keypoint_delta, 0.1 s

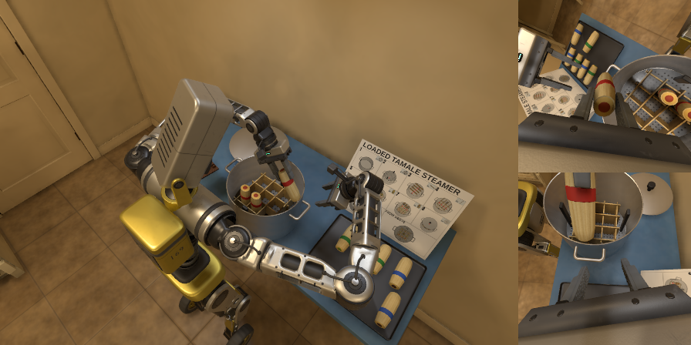R 202 845 594, -45 80 39, 44 -18 88, 58. L 75 800 644, 44 81 -38, -79 55 27, 36. Base. Camera 1109, -1 77 64, 100 2 0

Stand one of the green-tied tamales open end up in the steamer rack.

R521520503541524477502511487 L499495488475507507482529531 B500500500
